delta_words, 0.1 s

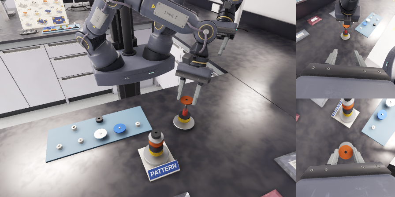R 126 399 490, -20 93 -31, -85 -1 52, 45. L 253 309 687, -41 67 -62, -83 0 56, 53. Base. Camera 528, -2 63 78, 100 3 0

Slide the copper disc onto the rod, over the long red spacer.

R left 1 down 4 away 1 close 9 L right 0 tipaway 0 B500500500
